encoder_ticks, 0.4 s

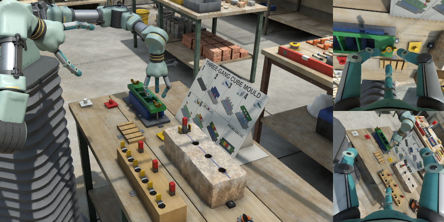R joints 69 35 -20 136 -114 110 -107, 359 -68 466, 19 79 -58, 97 -23 2, 142, tips 0 -82 147, 71 41 147, -71 41 147. L joints 80 52 -89 95 -128 102 -3, 510 322 147, 0 1 -100, 97 -26 -1, 45, tips 0 30 147, 26 -15 147, -27 -15 147. Torso joints 455. Base. Camera 881 -1011 831, -21 85 -49, 97 24 0
2836,2448,1826,3600,755,3297,829,142,0,-82,147,71,41,147,-71,41,147,2962,2641,1036,3130,587,3204,2013,45,0,30,147,26,-15,147,-27,-15,147,455,0,0,2048

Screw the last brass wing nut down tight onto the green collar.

2836,2447,1826,3600,755,3297,830,142,0,-82,147,71,41,147,-71,41,147,2922,2638,1108,3130,542,3263,2444,45,0,30,147,27,-15,147,-26,-15,147,455,0,0,2048
